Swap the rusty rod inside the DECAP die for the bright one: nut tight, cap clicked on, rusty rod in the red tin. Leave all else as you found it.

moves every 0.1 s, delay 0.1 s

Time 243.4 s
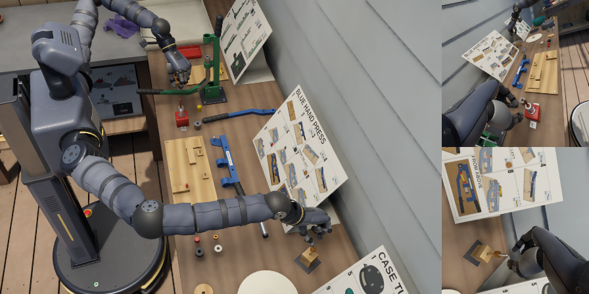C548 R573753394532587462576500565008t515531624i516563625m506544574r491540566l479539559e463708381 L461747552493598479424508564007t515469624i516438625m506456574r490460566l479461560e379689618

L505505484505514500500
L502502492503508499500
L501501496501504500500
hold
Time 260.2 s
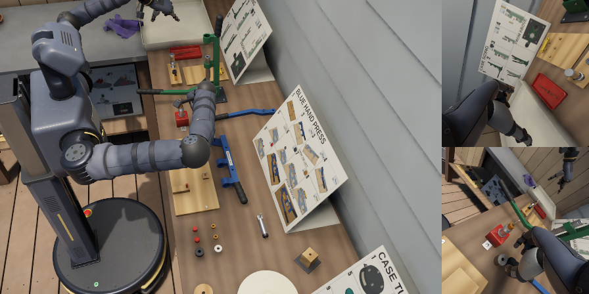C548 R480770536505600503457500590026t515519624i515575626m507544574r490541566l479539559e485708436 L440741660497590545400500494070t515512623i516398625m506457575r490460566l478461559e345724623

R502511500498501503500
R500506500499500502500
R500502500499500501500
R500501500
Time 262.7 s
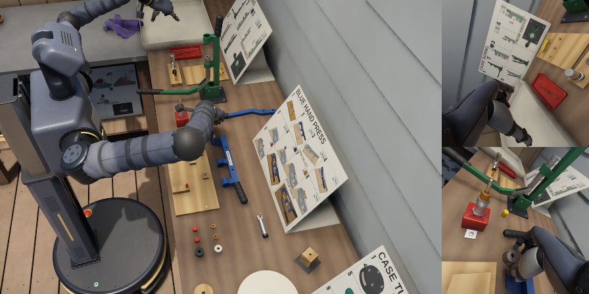C548 R493781528500600500522500597019t515523625i515571626m507544574r490541566l479539559e482696433 L440741660497589545400500494070t515512623i516398625m506457575r490460566l478461559e345724623

Rt500501500i500497500
Rt500504499i500495499m500500499
Rt501511497i502489497m500500497r500500498l500500498
R500498500t501517495i502484495r500500497
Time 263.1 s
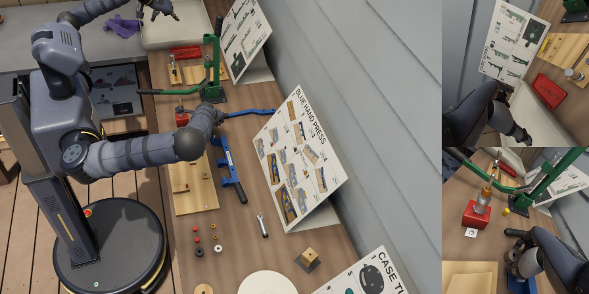C548 R493782528500600501522500597015t515526624i515567625m507544574r490541566l479539559e482697433 L440741660497589545400500494070t515512623i516398625m506457575r490460566l478461559e344724623

R500488500499497500500m500500497r500500497l501500497
R500478500500491500500t502516496i502484495m500500497r500500497
R498474501500481500500m500500497r500500497l501501498e505522484
R497474501500472500500m500500497r500500497l500501498e509540487
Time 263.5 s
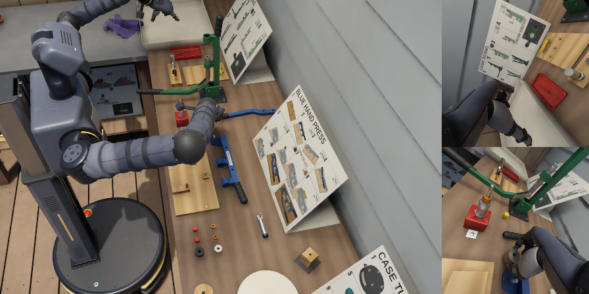C548 R492776528500600500513500599013t515527624i515566625m507544570r490540562l479539556e482698431 L440741660497590544400500494070t515512623i516398625m506457575r490460566l478461559e344724623

R497474501500466500500e508538497
R494474503500461500500m500500497r500501497l500500498e506526513
R489473506500457500500e504514525
R485474508500455500500m500500497r500501498l500501498e503508537
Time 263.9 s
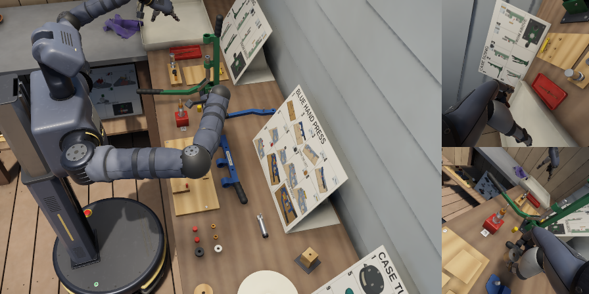C548 R490765529500600500461500592013t515527624i515566625m507544566r490541558l479540553e485712430 L440740660497589545400500494070t515512623i516398625m506457575r490460566l478461559e344724623

R483476510500455500500e500502543
R480480511499455500500m500501498r500501498l500501499e497499551
R477482513499455500500e493497555
R474485515499455500500e488494556
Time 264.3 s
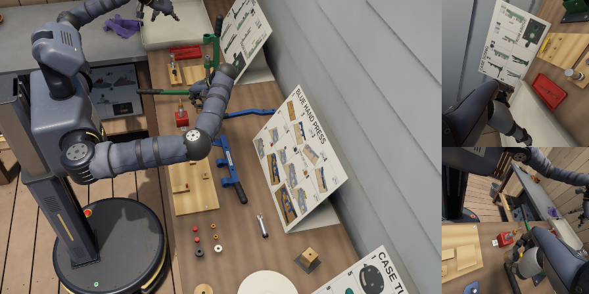C548 R482755533500600501412500547013t515527624i515566625m507545563r490542556l478541552e485714447 L440740660497589545400500494070t515512623i516398625m506457575r490460566l478461559e345724623

R471487516499456499500e483488555
R470488517500456499500e478486554
R472489516500459499500
R478492512499468499500
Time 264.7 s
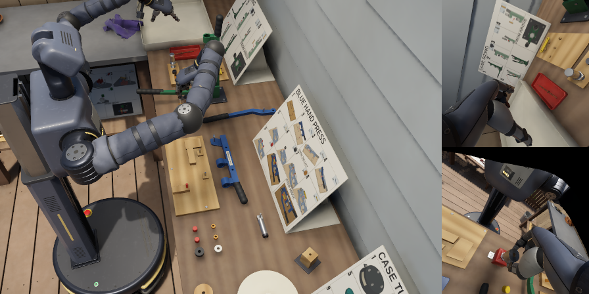C548 R472749539500600501400500491013t515527624i515566625m507545563r490542556l478541551e478710470 L440741660497589545400500494070t515512623i516398625m506457575r490460566l478461559e345724623

R485495508499478500500
R491497504500488500500
R496499502500494500500
R498499500
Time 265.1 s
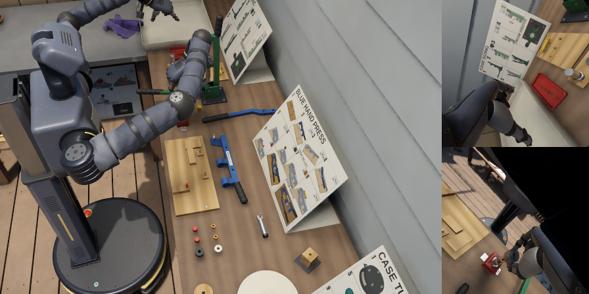C548 R464747543500600500410500456013t515527624i515566625m507545563r490542556l478541551e472709482 L440741660497590545400500494070t515512623i516398625m506457575r490460566l478461559e345724623

hold
hold
R501509500e501501499
R501518500e502505499
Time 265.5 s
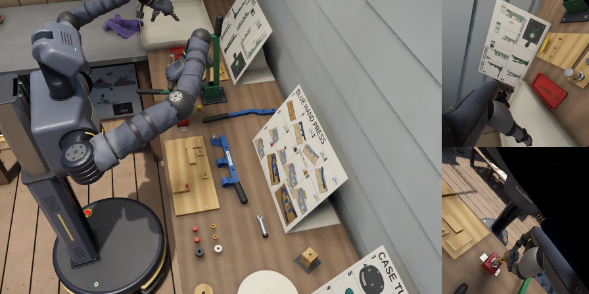C548 R464747543500600500411500454013t515527624i515566625m507545563r490542556l478541551e471709483 L440741660497590545400500494070t515512623i516398625m506457575r490460566l478461559e345724623

R501522500
R500522500
R500520500
R500517500500500499500
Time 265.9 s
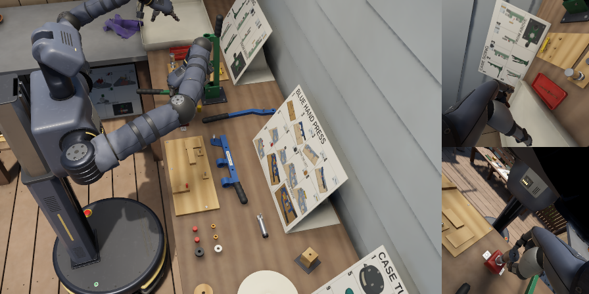C548 R464757544499600500411499454013t515527624i515566625m507545563r490542556l478541551e472712482 L440741660497590545400500494070t515512623i516398625m506457575r490460566l478461559e345724623

R500511500
hold
R500501500
hold
hold
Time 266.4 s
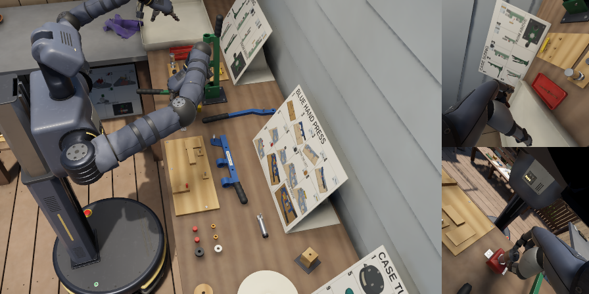C548 R464761544500600500411500454013t515528624i515567625m507545563r490542556l478541551e473715482 L440740660497589545400500494070t515512623i516398625m506457575r490460566l478461559e345724623

R501501500500522500500e510498482
R501501500500544500500
R501500499501552500500
R501500499501553500500e521497449
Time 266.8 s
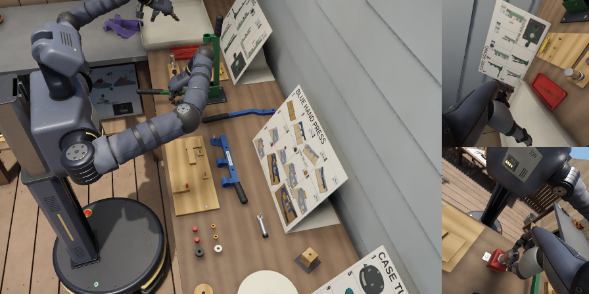C548 R464761544501600500400501494013t515528624i516566625m507545563r490542556l478541551e477715475 L440741660498590544400500494070t515512623i516398625m506457575r490460566l478461559e345724623

R500501500501553501500e516491449
R500501500501553501500
R500500500501554500500e504475457
R500500500501552500500e497462465
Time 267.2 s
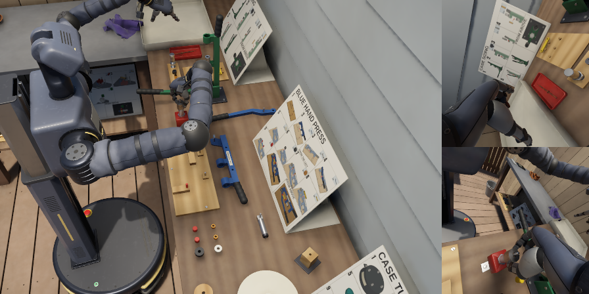C548 R464761544501600499425501566013t515528624i516566625m507545563r490542556l478541551e484711454 L440741660497590545400500494070t515512623i516398625m506457575r490460566l478461559e344724623

R500500500501546501500
R500500500501541501500e484451491
R500500501501537500500
R499500501500533500500e466439515
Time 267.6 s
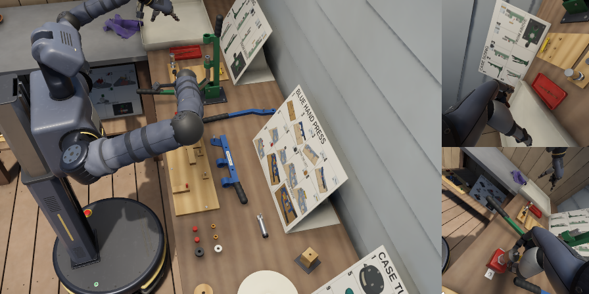C548 R464761543500600500482500598013t515527624i516566625m507545563r490542556l478541551e480693444 L440740660497589545400500494070t515512623i516398625m506457575r490460566l478461559e345724623

R499500501500531500500e455437527
R500500501500530500500e443439536
R500500500500529500500t504517495i502486496r499501500e445454536
R500500500500529500500e465477525
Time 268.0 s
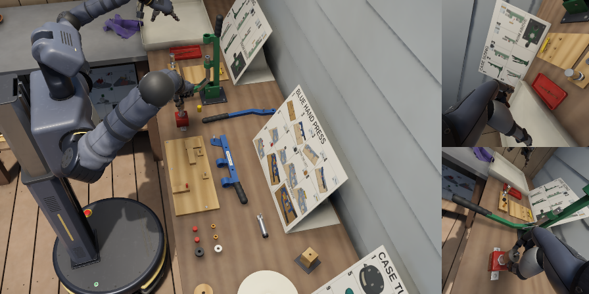C548 R464761543500600500527500596013t514527624i516566625m507545563r490542556l478541551e462667454 L440740660497589545400500494070t515512623i516398625m506457575r490460566l478461559e345724623

R500500500501529501500e490496512
R501500501501530501500e505506508
R500500501500538500500e512515512
R500500502500548500500e517524519
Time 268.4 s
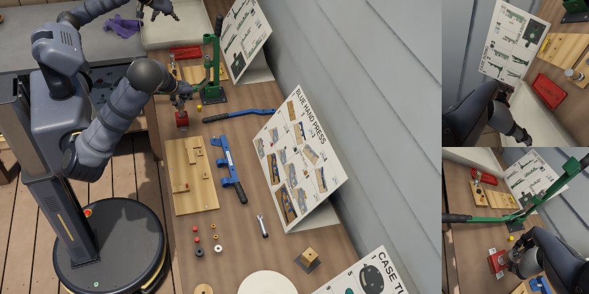C548 R464761543500600500566500575013t516527624i516566625m507545563r490543556l478541551e454662461 L440740660497589545400500494070t515512623i516398625m506457575r490460566l478461559e345724623

R500500502500552500500e520533526
R500500501500553500500e521540530
R500500501500554501500e520548533
R500500501500551501500t504514496i501489497e517552531
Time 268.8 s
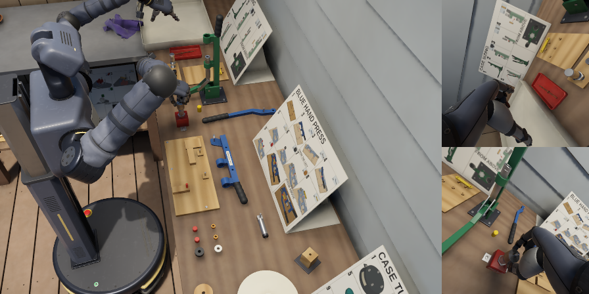C548 R464761543501600501600499508014t514527624i516565625m507545563r490543556l478541551e462675471 L440740660498589545400500494070t515512623i516398625m506457575r490460566l478461559e345724623

R500500500499532501500t502505499i500496499e512540520
R500500500499509501500t501499500i500501500e510523505
R499500500499482501500t501498500i501502500e520524487
R500500499499461501500t501497500i501502500e530531470
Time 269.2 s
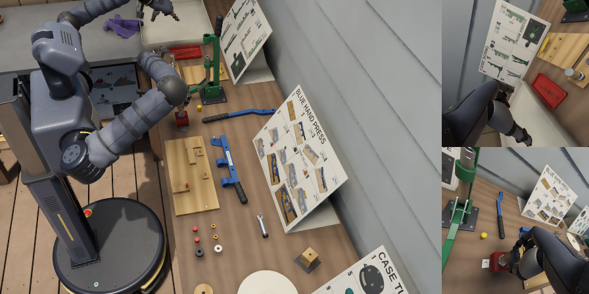C548 R464761544500600500597500475016t514526624i515568625m507545563r490543556l478541551e467690479 L440740660498590545400500494070t515512623i516398625m506457575r490460566l478461559e345724623

R501500498500451500500t500496500i500502500
R501500498500448500500i500502500
R499500499500447500500t500497500m500500501r500500501l500500501
R499500500500448501500i500501500m500499505r500498503
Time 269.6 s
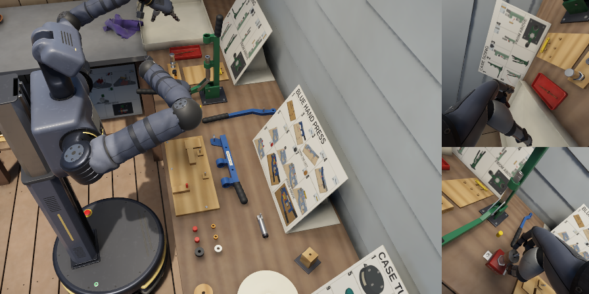C548 R464761544500600499593500538020t514522624i516570625m507545563r490543556l478541551e478699464 L440741660497590545400500494070t515512623i516398625m506457575r490460566l478461559e345724623

R500500499500450501500t501499500i499502500m500500506r501497504l501497503e512514458
R500500499501452501500m499500506r501497504l501498504
R500500499501455501500m499499505r500500506
R501499500501458501500m500499504r500501504l500500502
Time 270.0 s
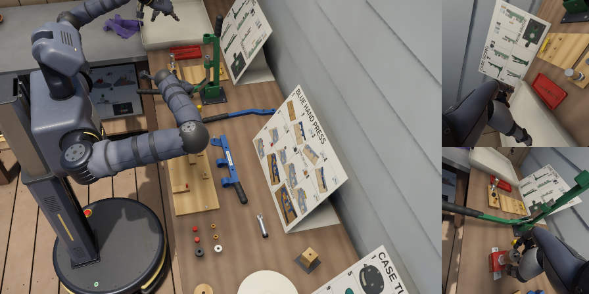C548 R464761543501600499542501591023t515521624i515572625m507545569r490540560l479539555e484705446 L440740660497590545400500494070t515512623i516398625m506457575r490460566l478461559e344724623

R501500500501459501500m500500502r500501503l500500502
R501500500500459501500m500500502r500500502
R501500500500459500500l500500502e502519507
R500500500500456500500
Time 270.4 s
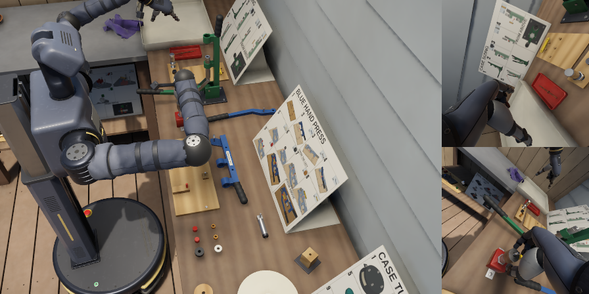C548 R464761543500600500473501596023t515521624i515573625m506544573r490540565l478539558e486714442 L440740660497589545400500494070t515512623i516398625m506457575r490460566l478461559e344724623

R499500500500453500500l501500502
R500500501500450501500e495517536 Le500501500
R500500501500448500500
R500500500500448500500
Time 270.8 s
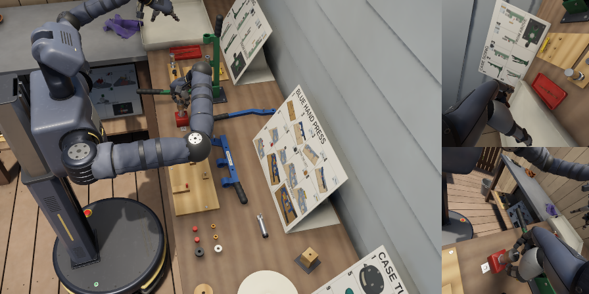C548 R464761543500600500417500555023t515521624i515573625m506543574r490540566l479539560e485722453 L440741660497589545400500494070t515512623i516398625m506457575r490460566l478461559e344724623

R499500500499448500500e484494550 Le500500499
R500500500499447499500t500504500i500496500e479477549
R500500500500447498500e476474547
R500499500500459499500t500504500i500496500
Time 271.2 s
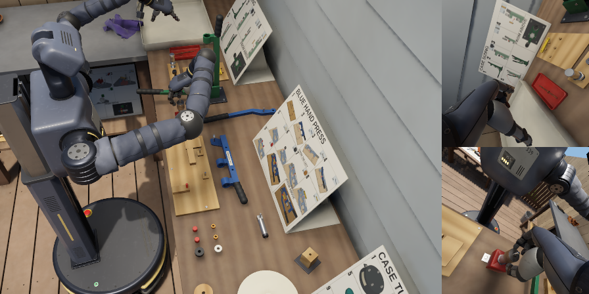C548 R464761544499600501402500480020t515523624i515571625m506543574r490540566l479539560e478720473 L440740660497589545400500494070t515512623i516398625m506457575r490460566l478461559e345724623

R501499499499480499500t500503500i500496500
Rt500503500i500496500
Rt500499500i499500500
Rt501504499i501495499m500500499r500500499l500500499
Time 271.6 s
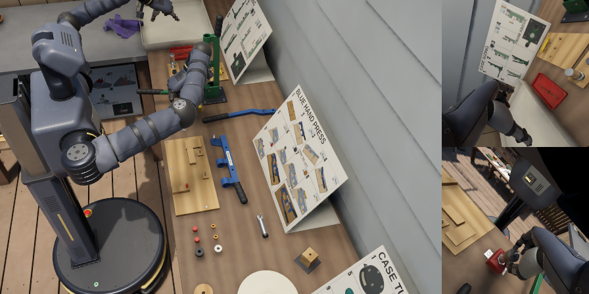C548 R464761544499600500411500454015t515526624i515568626m506543574r490540566l479539560e473717482 L440741660498590544400500494070t515512623i516398625m506457575r490460566l478461559e345724623

R500500500500512500500t501509498i501490497m500500497r500500497l500500497
R500501501500533500500t501506499i501493498e516502474
R501500500500547500500t500506499i500493499m500500497r500500497l501500497
R501500498500552500500t501507499i501493499m500500497r500500497e521499451
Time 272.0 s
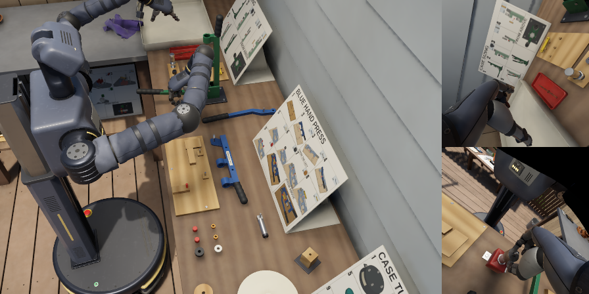C548 R464761544500600500401500484014t515527624i515567625m506543571r490540563l479539557e476717477 L440740660497590544400500494070t515512623i516398625m506457575r490460566l478461559e345724623

R500500499501553500500t501509498i501490498m500500497r500500497l501501498
R500500500501553500500t502510498i501489497m500500497r500500497l500500498e514491449
R501500500501553500500t503512497i502488497m500500497r500500497l500500498
R501500499501552500500t503514496i502487496m500500497l500500498e503473460
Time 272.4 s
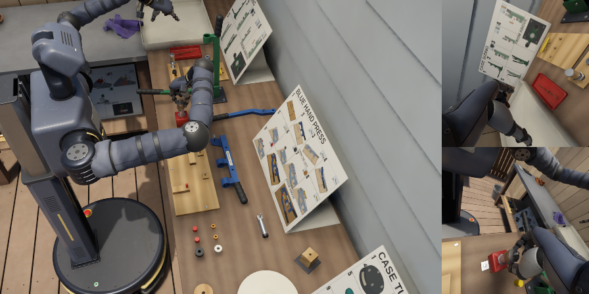C548 R464761544501600499419501558013t514527624i515566625m506544567r491540560l479540554e484715456 L440740660497590545400500494070t515512623i516398625m506457575r490460566l478461559e345724623

R500500499501548500500t502516496i502485496m500500497r499501498l500501498e496460470
R500499500501542500500t502515496m500501498e489451483
R500499500501538500500m500501498l500501499
R500499500501535500500t503515496m500501499r500501499l500501499e478447503
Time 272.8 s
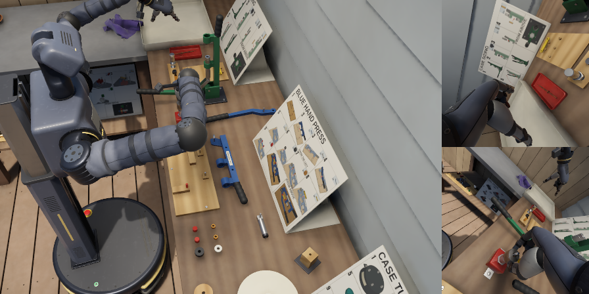C548 R464761544500600500474500597013t514527624i516566625m506544564r490541557l479540552e483699444 L440741660497589545400500494070t515512623i516398625m506457575r490460566l478461559e345724623

R500500500500533500500
R500500500500531500500
R499500500500532500500r500502499e482474515
R499500500500536501500e498499512
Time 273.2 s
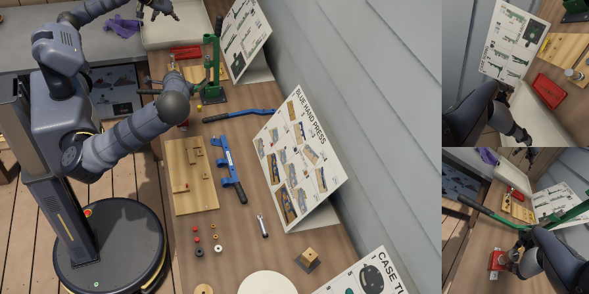C548 R464761543501600500522500598013t515527624i515566625m506545563r490542556l478541551e472678448 L440740660497589545400500494070t515512623i516398625m506457575r490460566l478461559e345724623

R500500500500539501500e506512514
R500500500500543500500
R500499501500549500500
R499499501500552499500e484498542
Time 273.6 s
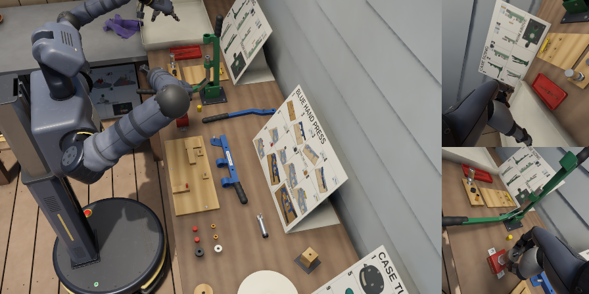C548 R464761543500600500573500568013t515527624i515566625m506545563r490543556l478541551e471678455 L440740660497589545400500494070t515512623i516398625m506457575r490460566l478461559e345724623

R500500501500553499500e495518541
R500500501500553500500e507540539
R500499501500553501500t505516496e511554537
R500500500499541501500t503508498i501493498e508546527
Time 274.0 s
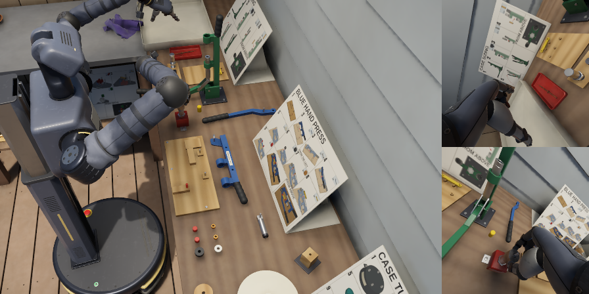C548 R464761543501600501600499496013t513527624i515565625m506545563r490543556l478541551e468685472 L440740660497589545400500494070t515512623i516398625m506457575r490460566l478461559e345724623

R500500500499519501500t501500500i500501500
R500500500499493500500t500499500i500502500e507511495
R500501500500468500500t500498500i500502500e516511478
R500501499500453501500t500496500i500503500
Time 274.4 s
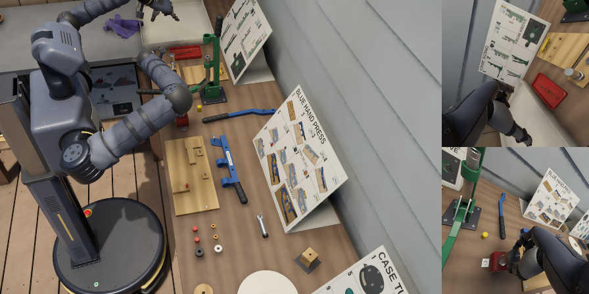C548 R464761544501600500599499483016t514525624i515568625m506545563r490543556l478541551e471697477 L439741660498590544400500494070t515512623i516398625m506457575r490460566l478461559e345724623

R500500498500448501500t500495500i500504500m500499503r500499502l500499501
R500500499500447500500t501497500m500500506r500497503l501497503
R499500499500447500500m500500506r500499505l500498505e516510453
R499500499500449501500t501500500m500500506r500499503l500499503
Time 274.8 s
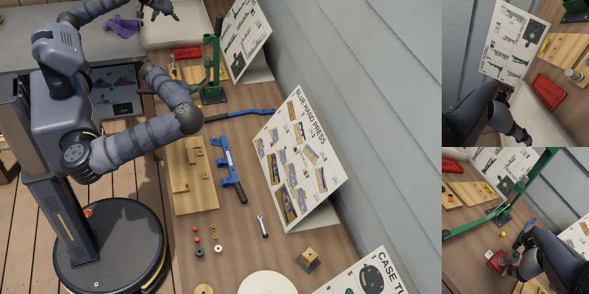C548 R464761544501600500582500557022t514521624i515572625m506544567r490541558l479539553e480701461 L440740660498590545400500494070t515512623i516398625m506457575r490460566l478461559e345724623

R500500499500451501500m500499505r500500502l500500502
R501500499500453501500r500500502l501500502e507516470
R501500500501456501500m500500502r500500502
R500500500501459501500r500500502l501500502
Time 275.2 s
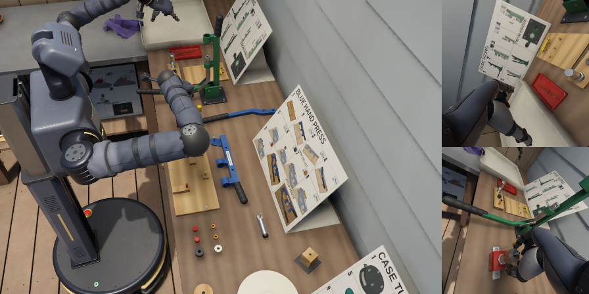C548 R464761543501600499525501597022t514521624i515573625m506543573r490541562l479539557e484706445 L440741660497589545400500494070t515512623i516398625m506457575r490460566l478461559e345724623

R501500500501459501500m500500501r500500502l500500502
R501500500500459501500r500500502e502519505
R501500500500458500500r500500502l500500501
R500499501500454500500
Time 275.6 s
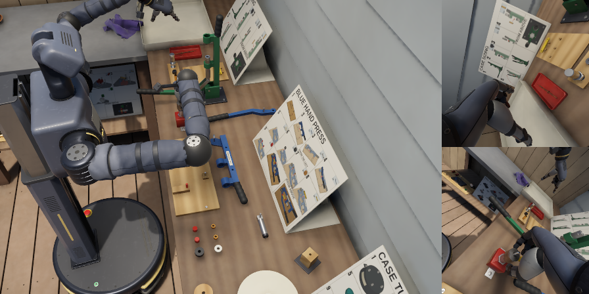C548 R464761543500600499464501593022t514521624i515573625m506543574r490541565l479539559e486715443 L440741660497589545400500494070t515512623i516398625m506457575r490460566l478461559e345724623

R500500500500451500500r500499501e497520533
R500500500500449500500
R500500500500448500500
R499501500500447500500e486500550
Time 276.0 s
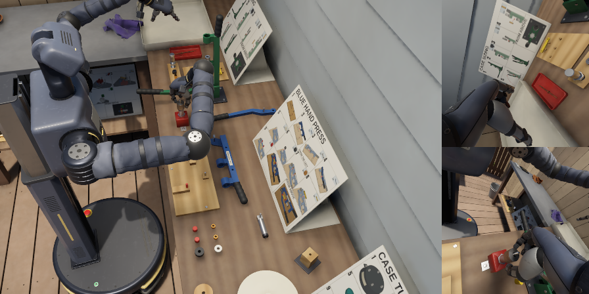C548 R464761543500600500411500545022t514521624i515573625m506543574r490540566l479539559e484723456 L440740660497589545400500494070t515512623i516398625m506457575r490460566l478461559e345724623

R499501501500447500500t501504500i500495500e481482549 Le500500500
R500500500499448499500e478475548
R501499500499453499500t500504500i500495500e476481541
R500499500499471499500t500503500i500496500
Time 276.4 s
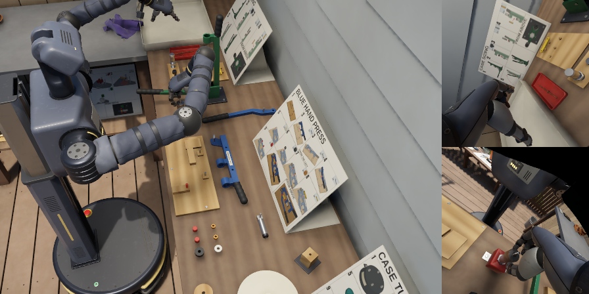C548 R464761544499600501405499470017t515524624i515569625m506543574r490540566l479539559e477719476 L440740660497589545400500494070t515512623i516398625m506457575r490460566l478461559e344723623

Rt500503500i500499500
Ri500496499
Rt500507498i501490497m500500497r500501498l500501498
Rt501505499i501491498r500500497l501500497
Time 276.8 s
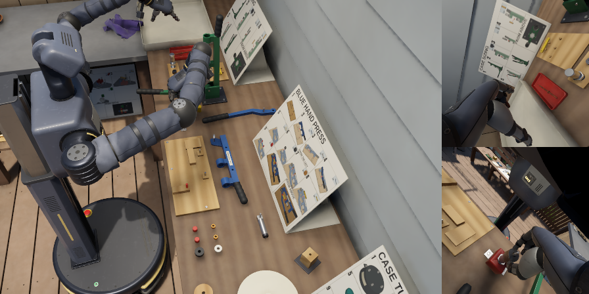C548 R464761544500600500411500454015t515526624i515568626m506543574r490540566l479539559e473716482 L440740660497589545400500494070t515512623i516398625m506457575r490460566l478461559e345724623

Rt501506499i501491498m500500497r500500497l501501497
R501500499500514500500t502509498i502489497m500500497r500500497l501501498
R501500499501535500500t501509498m500500497r500500497l500500498
R502500499501548500500t502512497i502487496m500500497r500500497l500500498e523503456
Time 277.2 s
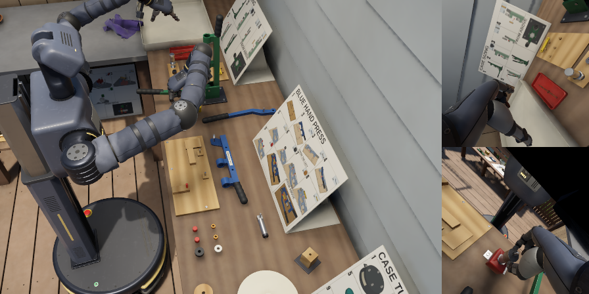C548 R464761544500600500408500461014t515526624i515566625m507543570r490540562l479540556e474717481 L440741660498590544400500494070t515512623i516398625m506457575r490460566l478461559e345724623

R502500498500552500500t502513497i502486496m500500497r500500497l500500498
R501500499500553500500t503514496i502483495m500500497r500501497l500501498e518495449
R500500499501554500500t503515496i502482495m500500497l500501498e513487449
R500500499501553500500t504515496r499501498
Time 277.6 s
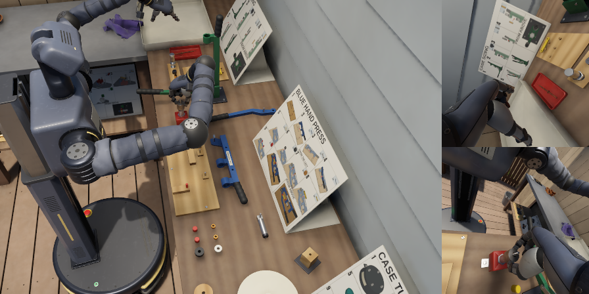C548 R464761544501600499406501534013t514527624i516566625m507544566r491541558l479540553e483717462 L440741660497590544400500494070t515512623i516398625m506457575r490460566l478461559e344723623

R500500499501551501500t503516496m500501498l500501499e502473460
R500500499501547501500e496459471
R499499499501542500500m500501499r500501499l500501499
R499500499501538500500
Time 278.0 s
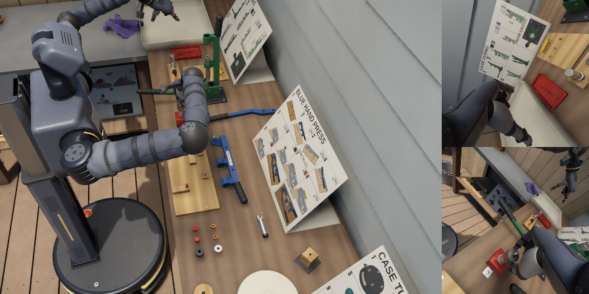C548 R464761544500600499461501592013t514527624i515566625m507544563r490541557l478542551e484704445 L440740660497589545400500494070t515512623i516398625m506457575r490460566l478461559e345724623

R499500499501535500500e478446503
R499499499500533500500
R499500500500532500500e472455517
R499500500500533500500e483477514
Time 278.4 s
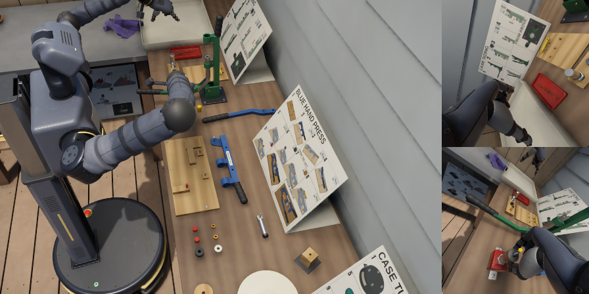C548 R464761543500600500512500599013t514527624i515566625m507545563r490542556l478542551e475683446 L440741660497589545400500494070t515512623i516398625m506457575r490460566l478461559e345724623

R499500499500537500500e496498513
R499500500500541499500t505515496i503485495r500501500
R499500500500545499500
R498499501500549499500
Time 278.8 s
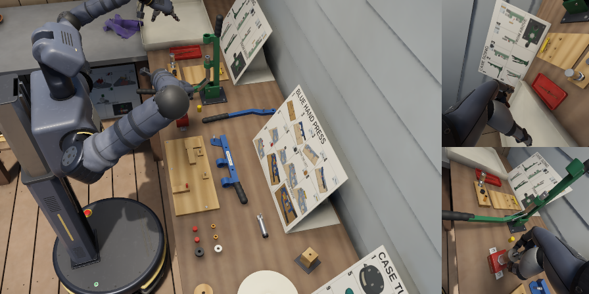C548 R464761543499600500557501582013t514527624i515565625m507545563r490542556l478542551e470677453 L440741660497589545400500494070t515512623i516398625m506457575r490460566l478461559e345724623

R498499502500552499500e488504541
R499500502500553499500t504517495i502484495e502527540
R500500502500553500500e511545537
R500499502500552500500t504515496i501485496e511554536
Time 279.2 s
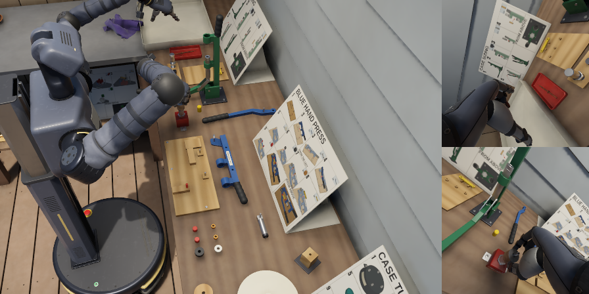C548 R464761543500600500598500521014t514527624i516566625m507545563r490543556l478542551e467680469 L440740660498589545400500494070t515512623i516398625m506457575r490460566l478461559e345724623

R500500501500537499500t502507499i501493499e508544525
R500500501499514499500t501500500i501500500e505525510
R500500501500487500500t501498500i501502500e510514492
R500501501500464500500t501497500i500503500e515502474
